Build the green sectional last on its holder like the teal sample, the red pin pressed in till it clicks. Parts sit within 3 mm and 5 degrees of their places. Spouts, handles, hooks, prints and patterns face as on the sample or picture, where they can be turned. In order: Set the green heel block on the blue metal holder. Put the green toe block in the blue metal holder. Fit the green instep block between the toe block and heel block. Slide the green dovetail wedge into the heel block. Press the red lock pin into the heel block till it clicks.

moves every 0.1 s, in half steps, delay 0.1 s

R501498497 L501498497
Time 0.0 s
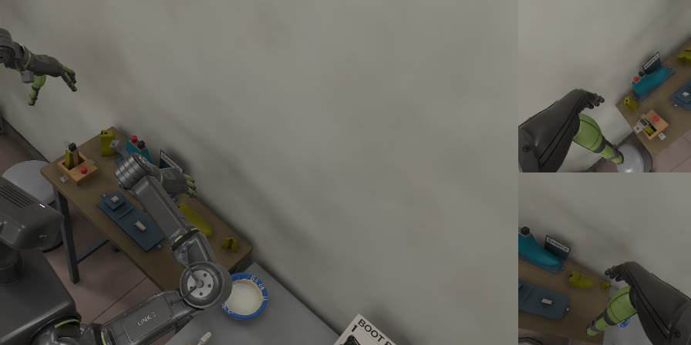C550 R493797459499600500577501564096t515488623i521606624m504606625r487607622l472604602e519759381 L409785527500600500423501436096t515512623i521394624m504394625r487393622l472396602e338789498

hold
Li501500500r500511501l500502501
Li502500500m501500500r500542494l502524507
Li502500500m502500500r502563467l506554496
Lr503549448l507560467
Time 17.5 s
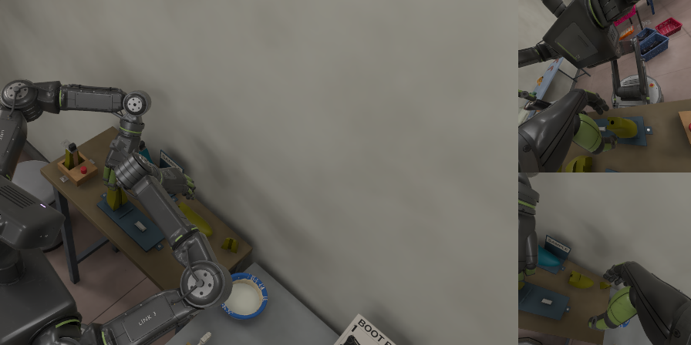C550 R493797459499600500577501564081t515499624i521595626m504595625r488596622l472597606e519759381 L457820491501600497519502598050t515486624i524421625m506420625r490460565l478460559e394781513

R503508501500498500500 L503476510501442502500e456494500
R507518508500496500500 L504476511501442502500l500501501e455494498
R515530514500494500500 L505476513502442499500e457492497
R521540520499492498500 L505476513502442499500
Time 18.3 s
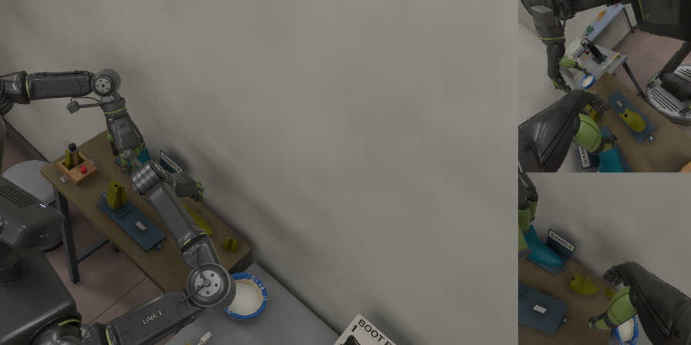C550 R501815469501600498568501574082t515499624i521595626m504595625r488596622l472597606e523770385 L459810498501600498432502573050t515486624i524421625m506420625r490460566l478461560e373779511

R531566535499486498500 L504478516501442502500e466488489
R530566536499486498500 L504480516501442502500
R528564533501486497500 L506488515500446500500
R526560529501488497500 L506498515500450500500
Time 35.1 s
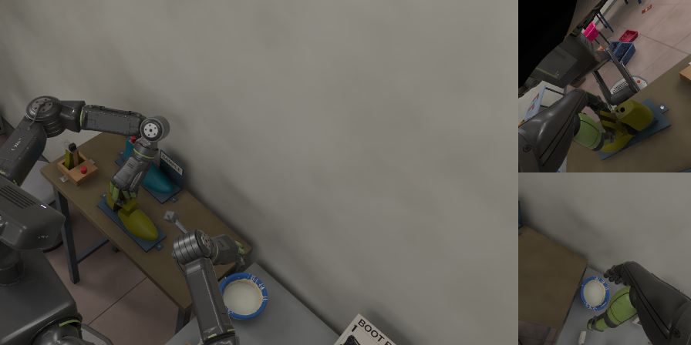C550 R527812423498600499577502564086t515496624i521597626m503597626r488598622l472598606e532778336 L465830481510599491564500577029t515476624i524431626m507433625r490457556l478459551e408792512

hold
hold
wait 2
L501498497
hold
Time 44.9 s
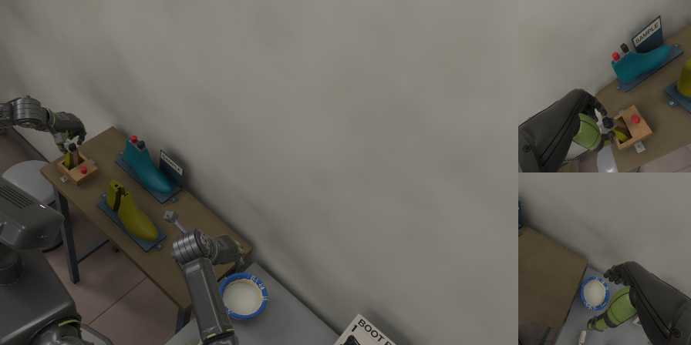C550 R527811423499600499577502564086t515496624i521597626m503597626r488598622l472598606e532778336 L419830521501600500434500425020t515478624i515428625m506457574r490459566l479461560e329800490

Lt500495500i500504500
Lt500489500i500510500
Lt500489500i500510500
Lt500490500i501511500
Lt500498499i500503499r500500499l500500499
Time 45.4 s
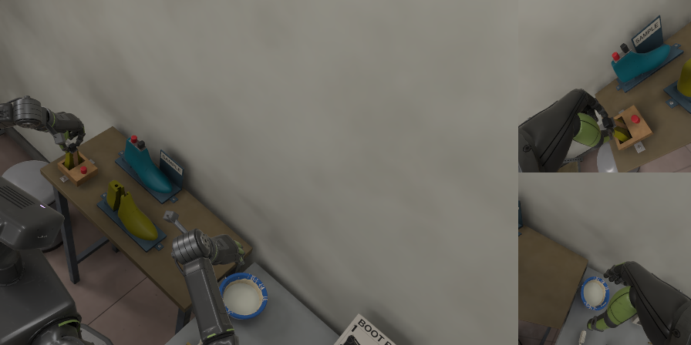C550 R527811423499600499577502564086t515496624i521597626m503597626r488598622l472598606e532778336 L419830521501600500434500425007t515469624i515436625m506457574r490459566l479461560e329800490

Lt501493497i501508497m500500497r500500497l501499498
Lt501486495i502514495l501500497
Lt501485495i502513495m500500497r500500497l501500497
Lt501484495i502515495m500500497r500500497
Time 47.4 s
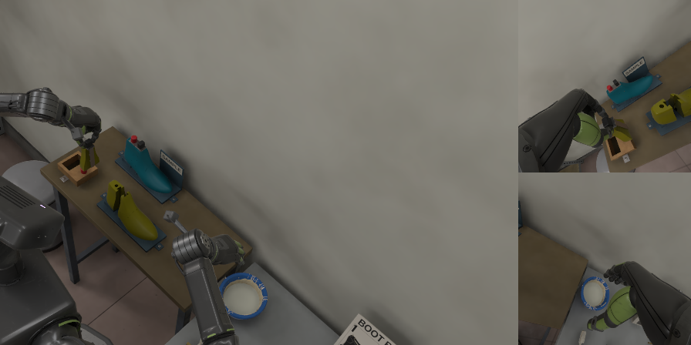C550 R527812423499600499577502564086t515496624i521597626m503597626r488598622l472598606e532778336 L438805504501600500434500425005t515468624i515439625m507455562r490457556l478458551e358786508

L570458437
L567462441
L562470444
L551486452e569462495
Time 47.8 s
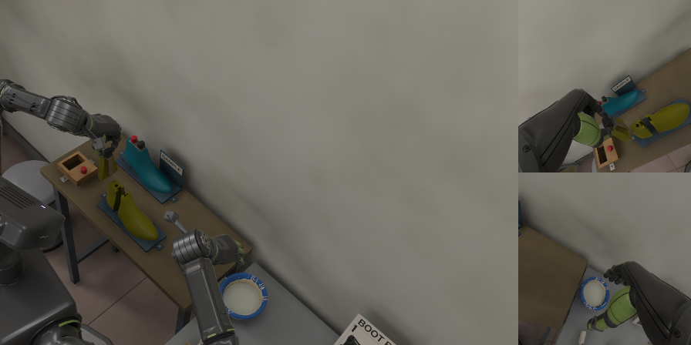C550 R527811423499600499577502564086t515496624i521597626m503597626r488598622l472598606e532778336 L452798492500600500434500425005t515468624i515439625m507455562r490457556l478458551e375777511

L540502461
L522512478
L508514491
L501512497
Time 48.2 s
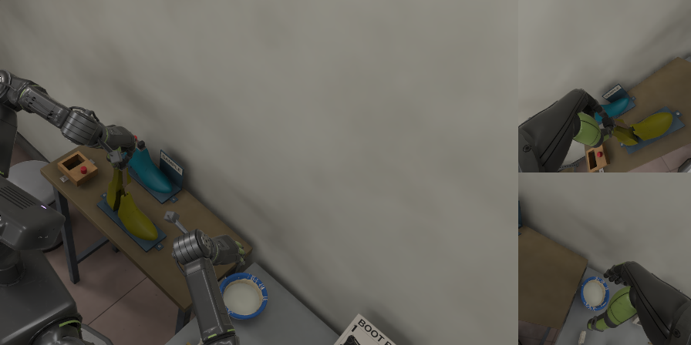C550 R527812423498600499577502564086t515496624i521597626m503597626r488598622l472598606e532778336 L461797484500600500434500425005t515468624i515439625m507455562r490457556l478458551e387772510

L499508498
L499504498
L499502498
hold
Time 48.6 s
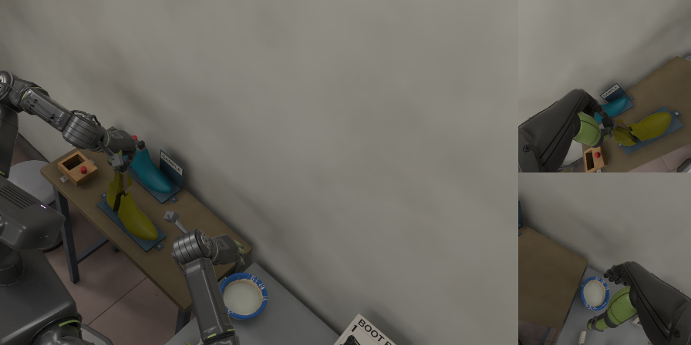C550 R527812423498600499577502564086t515496624i521597626m503597626r488598622l472598606e532778336 L462800484501600500434500425005t515468624i515439625m507455562r490457556l478458551e387773511

L497498499
hold
hold
hold
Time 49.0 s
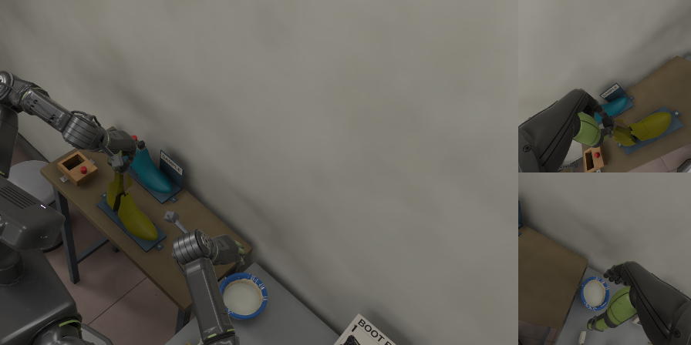C550 R527812423498600499577502564086t515496624i521597626m503597626r488598622l472598606e532778336 L462800484501600500434500425005t515468624i515439625m507455562r490457556l478458551e387773511

hold
L497498499
hold
hold
hold
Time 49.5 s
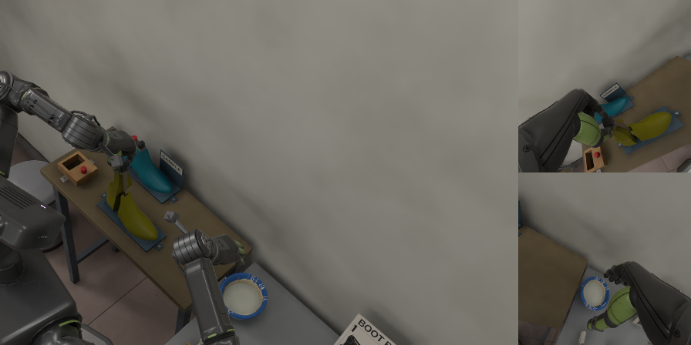C550 R527812423498600499577502564086t515496624i521597626m503597626r488598622l472598606e532778336 L461800484501600500434500425005t515468624i515439625m507455562r490457556l478458551e387773511

L497498499500498500500
L496502498502498499500
L498504497
L499506498
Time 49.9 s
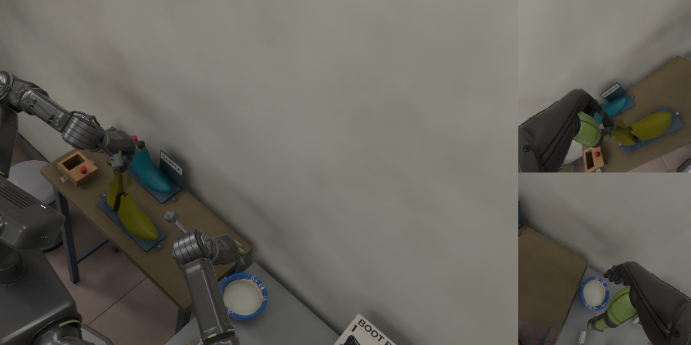C550 R527812423498600499577502564086t515496624i521597626m503597626r488598622l472598606e532778336 L461800484501600500435501424005t515468624i515439625m507455562r490457556l478458551e387773511

L497508499
L497508499
L499508498
L499508498
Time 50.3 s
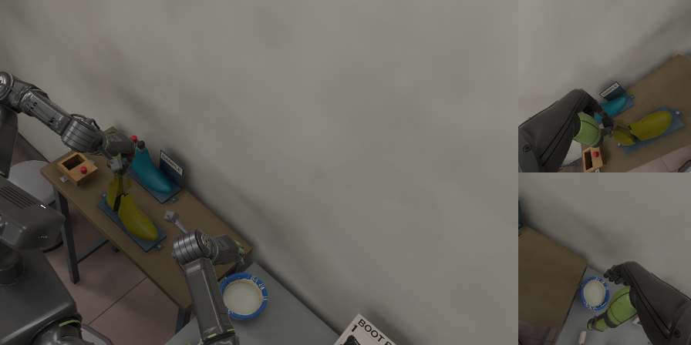C550 R527812423498600499577502564086t515496624i521597626m503597626r488598622l472598606e532778336 L461802484501600500435501424005t515468624i515439625m507455562r490457556l478458551e386774511

L499508498
L497508499
L497508499
L499508498
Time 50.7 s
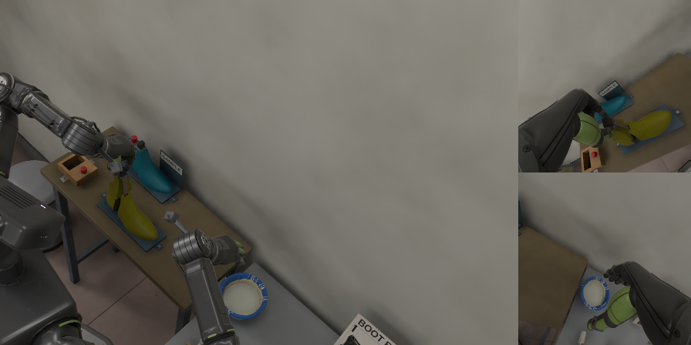C550 R527812423498600499577502564086t515496624i521597626m503597626r488598622l472598606e532778336 L461805484501600500435501424005t515468624i515439625m507455562r490457556l478458551e386775511

L499508498
L499508498
L497506499
hold
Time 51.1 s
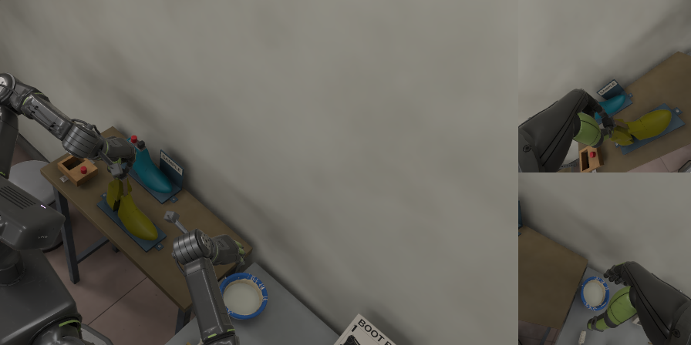C550 R527812423498600499577502564086t515496624i521597626m503597626r488598622l472598606e532778336 L461807484501600500435501424005t515468624i515439625m507455562r490457556l478458551e386776512

hold
hold
L501506497
L501516497503500501500
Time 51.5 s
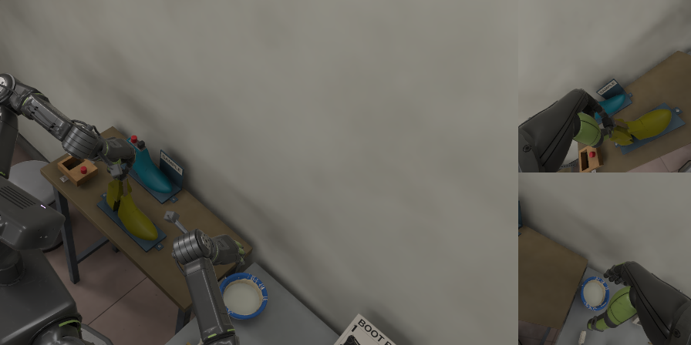C550 R527812423498600499577502564086t515496624i521597626m503597626r488598622l472598606e532778336 L461808484501600500435501424005t515468624i515439625m507455562r490457556l478458551e386776512

L501524497
L502530499
L501532497501500502500
L501530497503500501500
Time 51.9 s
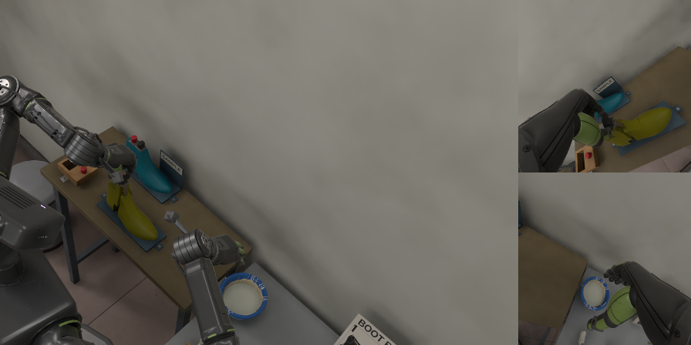C550 R527812423498600499577502564086t515496624i521597626m503597626r488598622l472598606e532778336 L462814484500600502435501424005t515468624i515439625m507455562r490457556l478458551e387779512

L501528497
L499526498e500506500
L500524500501500502500
L499518498
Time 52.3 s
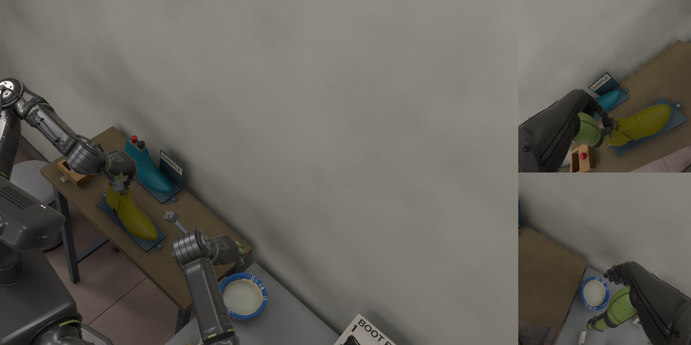C550 R527812423498600499577502564086t515496624i521597626m503597626r488598622l472598606e532778336 L462821484499600503435502424005t515468624i515439625m507455562r490457556l478458551e388781513

L499514498
L497510499
L497508499
L499506498
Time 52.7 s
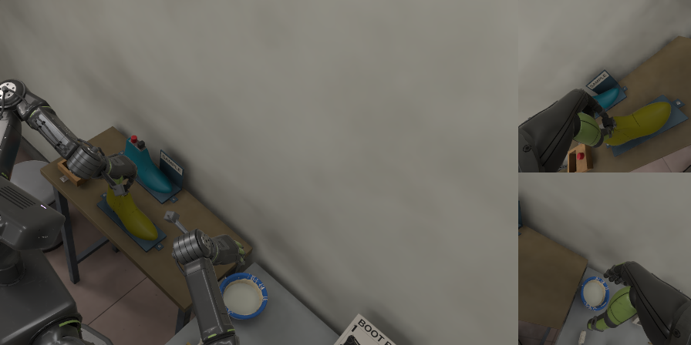C550 R527812423498600499577502564086t515496624i521597626m503597626r488598622l472598606e532778336 L462824484499600503435502424005t515468624i515439625m507455562r490457556l478458551e388783513

L499502498
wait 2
Lt501492498i501508498
Lt500501500i500501500
L498498501t500502500i500498500
L498496501t500504500i500496500
L497486499t500510500i500489500m500500502r500501502l500501501
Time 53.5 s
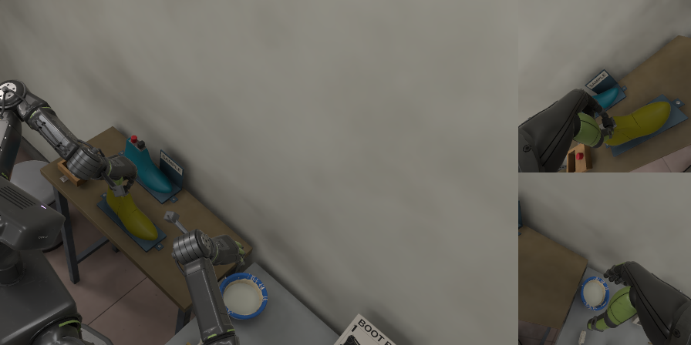C550 R527812423498600499577502564086t515496624i521597626m503597626r488598622l472598606e532778336 L462825484499600503435502424009t515470624i515437625m507455562r490457556l478458551e388783513

L496474500t500510500m500503504r500503503l501503503
L485472511499504498500m500502508r500502506l500501504
L469476527499510498500m500501507r500501504l500501503
L450496542500514500500m500499506
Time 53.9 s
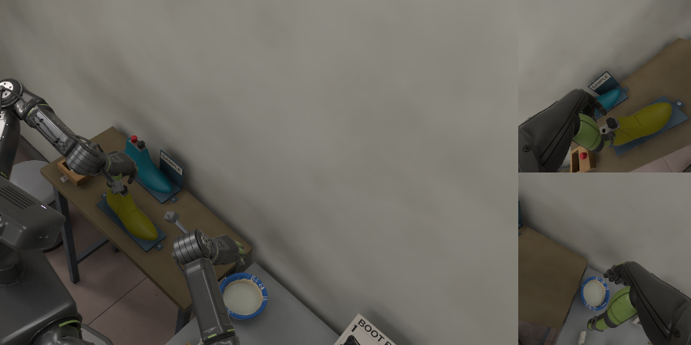C550 R527812423498600499577502564086t515496624i521597626m503597626r488598622l472598606e532778336 L461821485499600503434502425022t515479624i515427625m507457567r490460560l478461554e386782513

L436516553498516501500m500499504r500500502l500500503
L433526557497518499500
L433530557497518499500r500500502l501499503
L435530556499516498500r500500502l501500502
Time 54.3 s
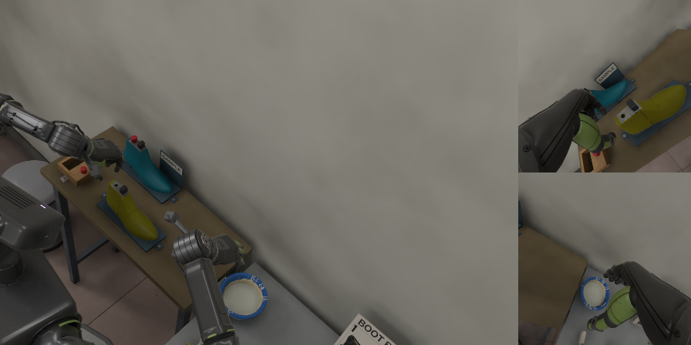C550 R527811423498600499577502564086t515496624i521597626m503597626r488598622l472598606e532778336 L448823496500600502425501433023t515480624i515426625m507457574r490460563l478460557e361790510

L436532557500516500500r500500502
L440534553498516501500r500500502
L448538546498516501500
L460540534500514500500
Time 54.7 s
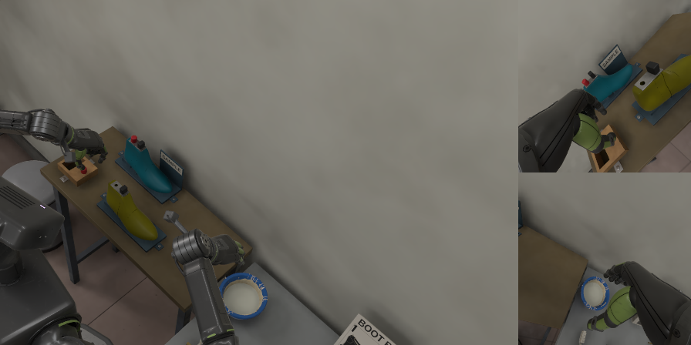C550 R527811423498600499577502564086t515496624i521597626m503597626r488598622l472598606e532778336 L434831508501600500418501443024t515480624i515426625m507456574r490460565l479460559e339797499

L473538522500510500500
L485530511500508500500
L496520505
L500510500500502500500
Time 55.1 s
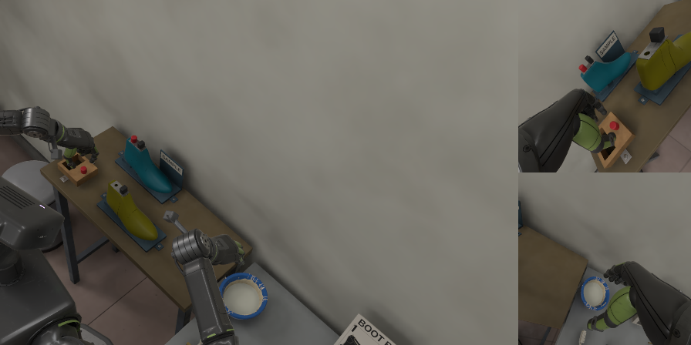C550 R527811423499600499577502564086t515496624i521597626m503597626r488598622l472598606e532778336 L427840514501600500413500451024t515480624i515426625m507456574r490460566l479460559e331798492

hold
hold
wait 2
L502498499
L503498501
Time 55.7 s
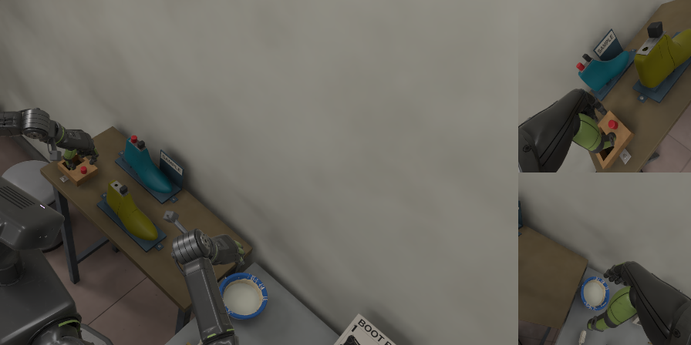C550 R527811423499600499577502564086t515496624i521597626m503597626r488598622l472598606e532778336 L427841514501600500413501451024t515480624i515426625m507456574r490460566l479460559e331798492

hold
L502498499
hold
hold
L501506497t500498500i500502500
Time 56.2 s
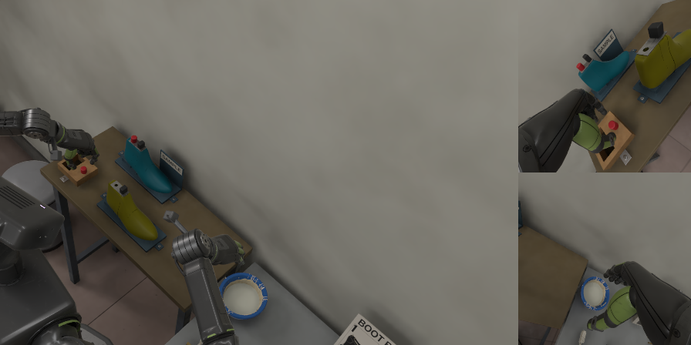C550 R527811423499600499577502564086t515496624i521597626m503597626r488598622l472598606e532778336 L428840514501600500413501451024t515480624i515426625m507456574r490460566l479460559e331798492

L501514497t501493500i501508499m500500499r500500498l500500499
L499520498t500498500i500503500m499500500r500500499l500501500
L499520498501500502500t500492499i500508499m500500498r500500499l500500499
L499516498t499502501i499497501m500500501r500500501l501500501
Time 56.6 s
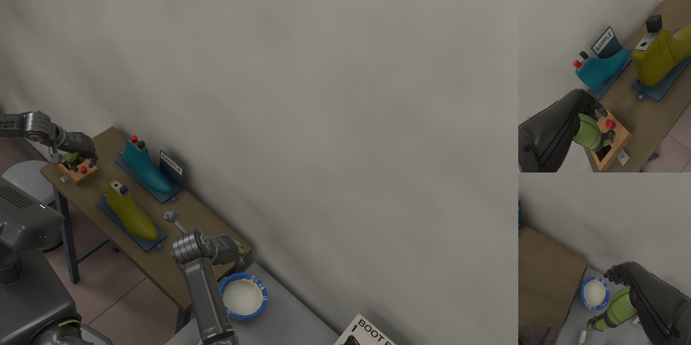C550 R527811423499600499577502564086t515496624i521597626m503597626r488598622l472598606e532778336 L428844514500600500413500451017t515476624i516431625m506456573r490460565l478461559e331798492

L502510499t500503501
hold
Li500499500
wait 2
Lt500494500i500507500
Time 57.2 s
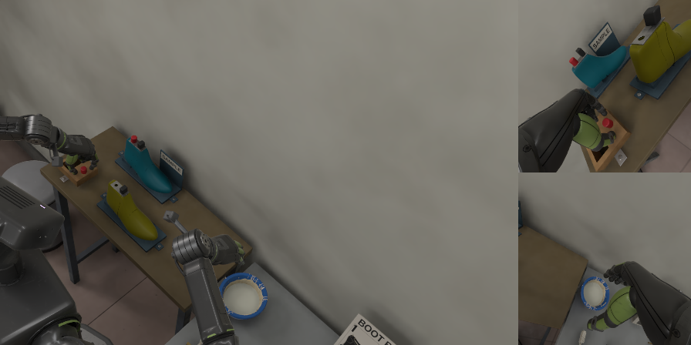C550 R527811423499600499577502564086t515496624i521597626m503597626r488598622l472598606e532778336 L428846514500600500413500451020t515478625i515429626m506456574r490460566l479461560e331798492

hold
Lt500494500i500507500
Lt500495500i501507500
Lt500495500i501507500
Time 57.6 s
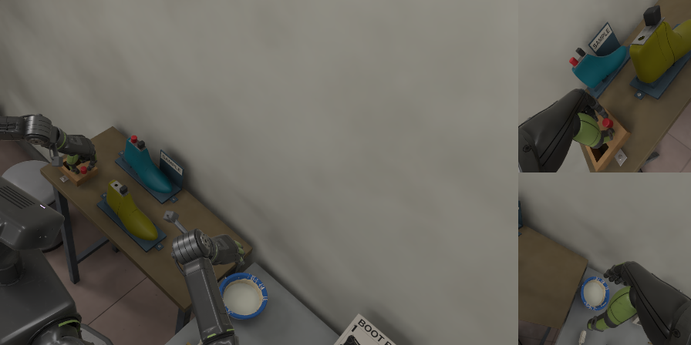C550 R527811423499600499577502564086t515496624i521597626m503597626r488598622l472598606e532778336 L428846514500600500413500451010t515471625i515436626m506456574r490460566l479461560e331798492

Lt500495500i501507500
Lt500499500i500504499
Lt500494498i501509497m500500499l500500499
Lt501488496i502513495m500500497r500500497l500500497
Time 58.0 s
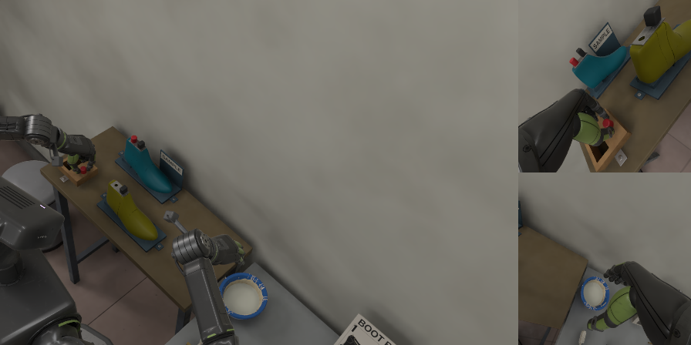C550 R527811423499600499577502564086t515496624i521597626m503597626r488598622l472598606e532778336 L428846514500600500413500451006t515469625i516440626m506456574r490460566l479461559e331798492

Lt501484495i502516494
Lm500500497r500500497l501500497
Lm500500497r500500497
Lm500500497r500500497l501500498
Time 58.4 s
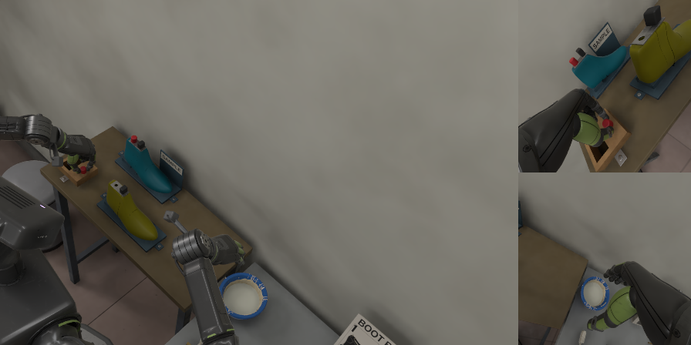C550 R527811423499600499577502564086t515496624i521597626m503597626r488598622l472598606e532778336 L428846514500600500413500451004t515468624i516441626m506456571r490460562l479461556e331798492

Lm500500497r500500497l500500498
hold
L499492498m500500497r500499497l500500498
L499482498
